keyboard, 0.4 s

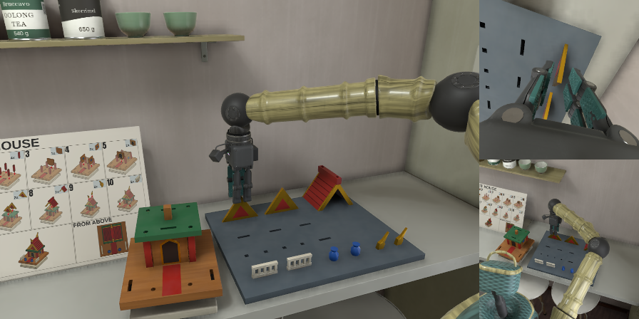R -7 438 877, 0 100 0, -31 0 95, 29. Camera 535, -1 36 93, 100 2 0

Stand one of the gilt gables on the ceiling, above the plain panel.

> a1 f26 w1
